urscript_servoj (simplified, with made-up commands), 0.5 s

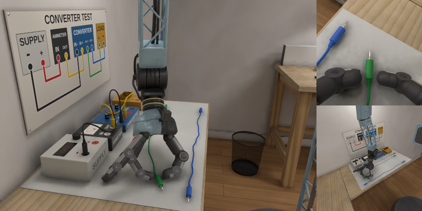R joints -36 80 -10 102 -78 -49 80, 472 398 10, -23 58 -78, 86 49 11, 21, tips 0 -23 157, 30 125 157, 0 21 160, -30 125 157. Torso joints 847. Camera 333 932 408, 24 -91 -35, -97 -26 0
servoj([-0.6347, 1.3938, -0.1821, 1.7841, -1.3544, -0.8560, 1.3952])
rq_move(221)
set_thumb([0.000, -0.023, 0.157])
set_index([0.030, 0.125, 0.157])
set_middle([0.000, 0.021, 0.160])
set_ring([-0.030, 0.125, 0.157])
set_torso([0.847])

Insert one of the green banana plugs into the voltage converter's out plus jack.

servoj([-0.6345, 1.3943, -0.1816, 1.7840, -1.3526, -0.8562, 1.3923])
rq_move(238)
set_thumb([0.000, -0.018, 0.158])
set_middle([0.000, 0.016, 0.160])
set_ring([-0.030, 0.124, 0.157])
